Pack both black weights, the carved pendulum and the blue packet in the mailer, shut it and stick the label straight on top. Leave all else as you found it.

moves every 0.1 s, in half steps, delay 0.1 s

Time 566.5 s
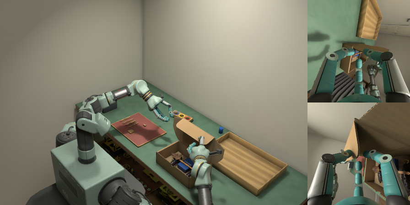C531 R564752570507516598482597486029t500474647i518510646m482510647e559783454 L528757632571558460568429519026t500521647i518489646m482490646e424739626

hold
Rt500503499
hold
hold
hold
hold
Rt500502500
hold
hold
hold
hold
Rt500502499
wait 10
Rt500502500
hold
hold
hold
hold
R497496488
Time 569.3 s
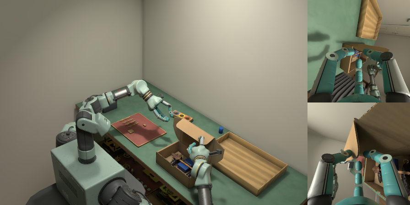C531 R564752570507516598482597485030t500473647i518510646m482510647e559783454 L528757632571558460568429519026t500521647i518489646m482490646e424739626

R497496474
R497492450497500501500t500503499
R504490429495498502500
R531490413485492509500
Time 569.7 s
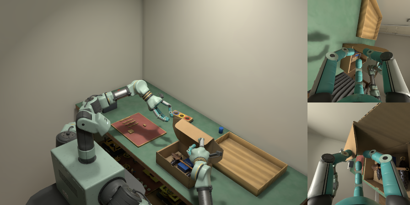C531 R563752565507517598482597485030t500473647i518510646m482510647e559783451 L528757632571558460568429519026t500521647i518489646m482490646e424739626

R561494405474484514500
R597496408461478522500
R616498419455474526500
R618504455458474525500t500501500
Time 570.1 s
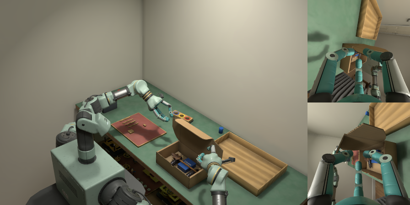C531 R575752549496534594475591466028t500476646i518510646m482510647e564771435 L528757632571558460568429519026t500521647i518489646m482490646e424739626

R609512493461474522500t500503500
R592518520467478518500
R576518526472484513500
R552514522481490509500
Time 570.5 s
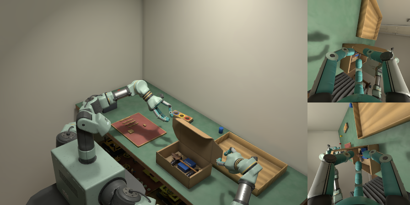C531 R594756547476552582471576442026t500479646i518510646m482510647e572755443 L528758632571558460568429519026t500521647i518489646m482490646e424739626

R528506511489496504500
hold
hold
hold
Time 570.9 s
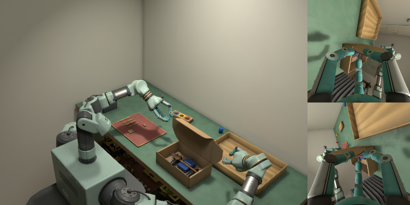C531 R599757549472557577470571437026t500479646i518510646m482510647e574748452 L528757632571558460568429519026t500521647i518489646m482490646e424739626

R498498499
hold
hold
R496498500
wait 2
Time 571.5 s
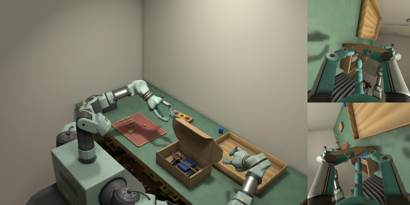C531 R599757549472557577470572437026t500479646i518510646m482510647e574749452 L528757632571558460568429519026t500521647i518489646m482490646e424739626

hold
R492496507 L505498489
R484496517 L514498480
R470496532499498502500 L525498465
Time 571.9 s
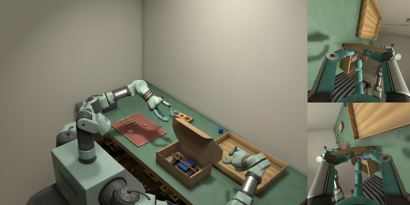C531 R598757550472557577470572437026t500479646i518510646m482510647e574749453 L529757631571558460568429519026t500521647i518489646m482490646e424739626

R462498540 L531496457
R463498538 L531496457498500499500
R471496529 L524496467
R482496516 L513498482
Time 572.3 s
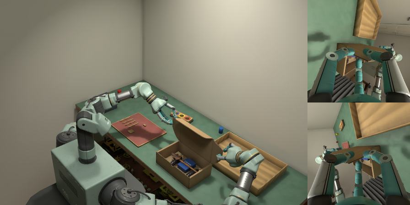C531 R593757556471557577470571436026t500479646i518510646m482510647e573750456 L534757625571557460568429519026t500521647i518489646m482490646e427740626

L504496491
hold
Rt500503500i497498500m504498500 Lt500496500i497502500m503502500
Rt500504500i496498500m505498500 Lt500495500i496502500m504502500
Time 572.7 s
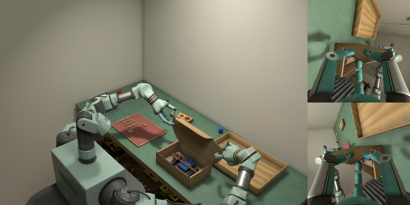C531 R591757558471557577470571436025t500480646i518510646m482510647e573750457 L536757623571557460568429520025t500520647i518490646m483490646e428740625

Rm505498500 Lt500495500i496502500
Rt500504500i496498500m505497499 Lt500495500i496503500m504502500
R499498497498500499500t500504501i496498501m505497500 Lt500495500i496503500m504502500
Ri496498500m504497500 Lt500495500i496503500m504502500
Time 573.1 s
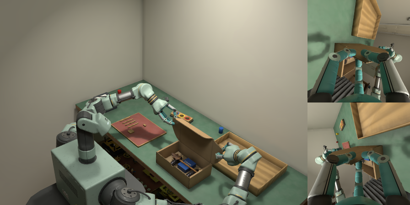C531 R591757558471557577470571436015t500484646i514508647m488507646e573750457 L536757623571557460568429520014t500514647i513492647m487492646e428740625

Rt500504500i495497500m504497500 Lt500495500i495502500m504503500
Rt500506499i494497499m500500499 Lt500495500i495502500m500501500
Rt500506500i493497499m500501499 Lt500495500i494502500m499500500
Rt500505500i493497499 Lt500496500i494503499
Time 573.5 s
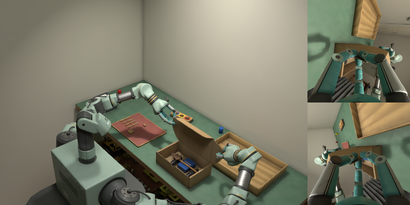C531 R591757558471558576471571436006t500491646i510505648m488506647e573750457 L536757623571557459568429520005t500507647i509495648m488493647e428740625

Rt500504500i493497499 Lt500495497i492504495m508504496
Rt500505497i491496495m509495496 Lt500484489i478512483m523513485
Rt500515490i478489483m522487485 Lt500475481i468518470m533519473
Rt500524482i469483471m531482474 Lt500473478i465520465m535521467
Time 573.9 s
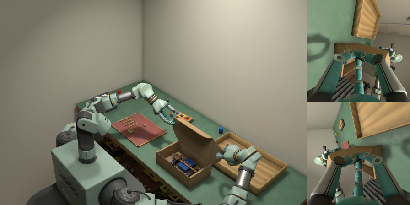C531 R591757558471558576471571436002t500493646i507503647m489506646e573750457 L536757623571557459568429520000t500504645i507496646m490494646e428740625

R498496499t500524482i469483470m531482473 Lt500473479m534520468
Rt500526481i467482467m533481470
Rt500526480i466481466m533481469 Lt500474480
Lm533520469
hold
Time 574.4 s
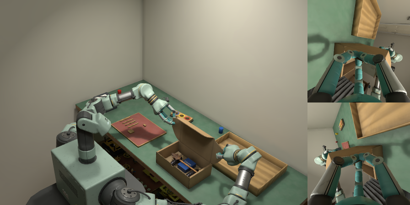C531 R591758558471558576471570435000t500495645i506503646m491505645e573750458 L536757623571557459568429519000t500504645i506496646m491494645e428740625

hold
R493496492501504498500 L489496495503496499500
R484496486503510499500m533480470e497520483 L484496488503490499500
R469496477503518499500t500523482i469482469m531482473e494530464 L472498474503482499500
R455494473502526501500t500524482i468482468m531481472e491534452 L467498463501474498500
R445494477500530500500i468482470m530482474 L467498452500470500500
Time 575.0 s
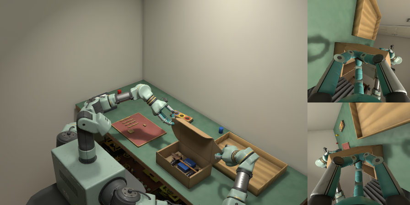C531 R589758557475557578468571437000t500495645i506503646m492505645e573752454 L534758621573558463567429522000t500504645i506496646m491494645e424741626

R439494485500532500500i467482468m531481472 L475496444500468500500
R436494501500532500500t500525481i466481466m531479470 L487496437500468500500i466519466
R434496514502534501500 L501498432498466499500m532521470
R437496526502534501500 L513498433498466499500m534520469
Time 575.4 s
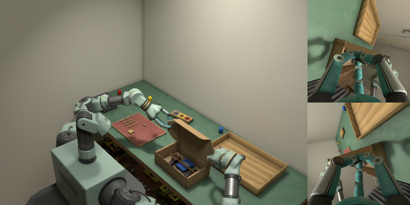C531 R581757553491558581456571445000t500496644i505504646m492506645e571757445 L529758614579558479561429534000t500503644i505495646m491494645e414741627

R439496531502532501500m534480469 L521498435498468499500i468521467m536520467
R448496536502526501500m535480467 L527498442500474500500
R458496534502520501500t500523483i470479468m537480467 L525498454498480499500t500476482i470521469
Rt500514490i479484479m530484477 L517498468t500486489i479516479m533515475
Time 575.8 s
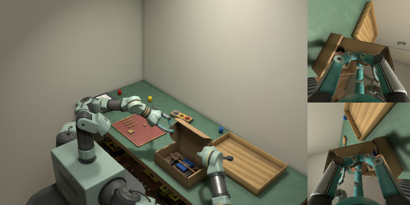C531 R573757557509557582445571456000t500497643i503506645m486506648e571758448 L532757605582557497552429547002t500502643i502493645m484494649e418740626

R483498514500502500500t500496499i498495494m513495491 L510498478t500506500i500508495m514504491
Rt500483504i514504502m500503498 L505498485501504498500t500520505i515500502m500496498
Rt500481505i515505503m498505498 Lt500522506i516498503m498495498
Rt500479506i512504503 Lt500523508m498494499
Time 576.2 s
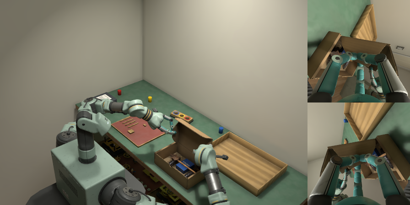C531 R570757559514557581443571459006t500495641i506507644m482506648e571758451 L534758602582557501549429550005t500503640i505492644m482497648e421740626

Rt500480506m502505498 Lt500522507i507498501m501495498
Rt500487503 Lt500514503m502496499
Rm501500500 L501498498t500508502m502498500
R497498501t500497501 Lt500504501
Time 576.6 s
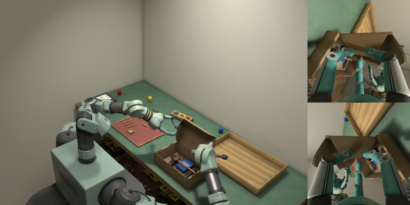C531 R570757560513557581443571459030t500473647i518511647m482511646e571758452 L534757601582557500549428549031t500527648i518490646m481490646e422741626

Rt500500501m500499501 Lt500500501
Rt500502500 Lt500498500
Rt500503500 Lt500497500
Rt500504500 Lt500496499
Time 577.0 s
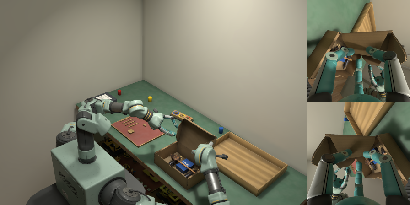C531 R570757560512557581443571459031t500472648i518511647m482511647e571758452 L534757601583556500549428549032t500529648i518490646m482489647e422741626

Rt500505500 Lt500495499
Rt500504499 Lt500495499
Rt500503499
Rt500502499 Lt500497499
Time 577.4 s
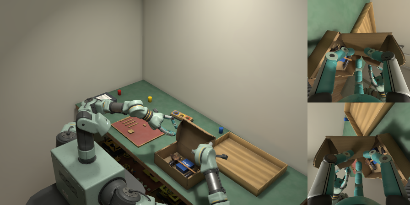C531 R569757560512557581443571459027t500478647i518511647m482511647e571758452 L534757601583556500549428549027t500522647i518490646m482489647e422741626

Ri501500500m499500500 Lt500500499i501499500m499500500
R496496494t500499500 L495496497
R495494487t500496500i504502500m497502500 L486494498t500504500i503498500m497498500
R493492477t500495500 L475492497t500505501
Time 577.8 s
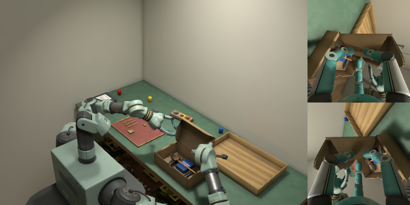C531 R569757560512557581443571459026t500479647i518511647m481511647e571758452 L534757601582557500549428549027t500521646i519489646m481489647e422741626

R491488467t500495500m497502500 L465488495t500507501i504498500m496498500
R491486463500500500500t500494500i503502500m497502500 L462486496499500502500t500507501m496498500
R493482464499500502500t500493500i503502500m497502500 L461484498t500507500i504498500m496498500
R498480466497498505500t500492500i505502500m495503500 L467480505496502505500t500507500i504498500m496498500
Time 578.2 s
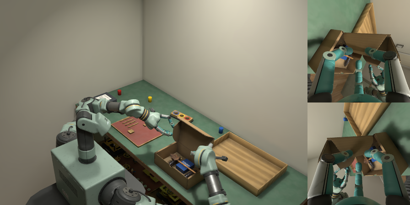C531 R568756555512557581443571459036t500474646i522513647m478513647e571758447 L529756601582557500549428549037t500527647i523487646m478487647e417740627

R505474469494498508500t500493500i504502500 L471476511492504507500t500507500i504498500m496498500
R514470474492496512500t500492500i505503500m495503500 L477470520489504510500t500508500i505497500m495497500
R519468478490496513500t500495500i505503500m495503500 L480468524488504512500t500507500i505497500m495497500
R520466481489496515500t500498500i505503500m495503500 L484466526488504512500t500503500i505497500m495497500
